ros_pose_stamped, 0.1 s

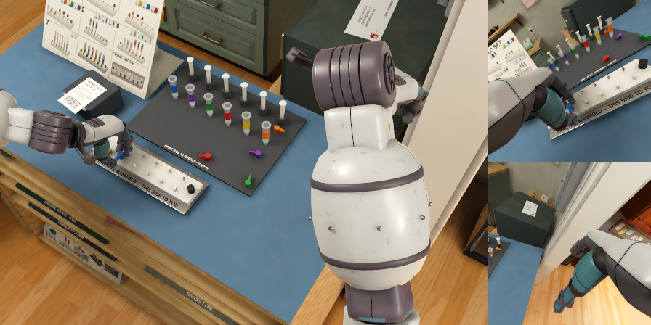R 792 -155 492, 0 0 -100, 100 0 0, 119, tips 21 -14 152, 30 130 154, 6 130 155. L 550 403 62, 5 -1 -100, -95 -31 -5, 21, tips 22 -35 153, 34 -76 155, 9 -77 154. Base. Camera 285 -440 1189, 36 44 -82, 76 -65 -2
right_pose: {position: {x: 0.7918, y: -0.1548, z: 0.4920}, orientation: {x: 0.707, y: 0.707, z: 0.000, w: 0.002}}
right_gripper: {position: 0.1190}
right_thumb: {thumb_x: 0.0213, thumb_y: -0.0136, thumb_z: 0.1519}
right_index: {index_x: 0.0300, index_y: 0.1296, index_z: 0.1536}
right_middle: {middle_x: 0.0057, middle_y: 0.1302, middle_z: 0.1545}
left_pose: {position: {x: 0.5498, y: 0.4034, z: 0.0615}, orientation: {x: -0.808, y: 0.588, z: -0.023, w: 0.011}}
left_gripper: {position: 0.0212}
left_thumb: {thumb_x: 0.0217, thumb_y: -0.0353, thumb_z: 0.1533}
left_index: {index_x: 0.0335, index_y: -0.0765, index_z: 0.1549}
left_middle: {middle_x: 0.0087, middle_y: -0.0772, middle_z: 0.1544}
base: {forward: 0.0000, left: 0.0000, turn_left: 0.000}

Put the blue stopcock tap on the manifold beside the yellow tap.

right_pose: {position: {x: 0.7919, y: -0.1549, z: 0.4920}, orientation: {x: 0.707, y: 0.707, z: 0.000, w: 0.002}}
left_pose: {position: {x: 0.5489, y: 0.4027, z: 0.0538}, orientation: {x: -0.809, y: 0.588, z: -0.026, w: 0.010}}
left_gripper: {position: 0.0066}
left_thumb: {thumb_x: 0.0225, thumb_y: -0.0453, thumb_z: 0.1512}
left_index: {index_x: 0.0326, index_y: -0.0724, index_z: 0.1537}
left_middle: {middle_x: 0.0086, middle_y: -0.0717, middle_z: 0.1526}
base: {forward: -0.0001, left: 0.0000, turn_left: 0.000}
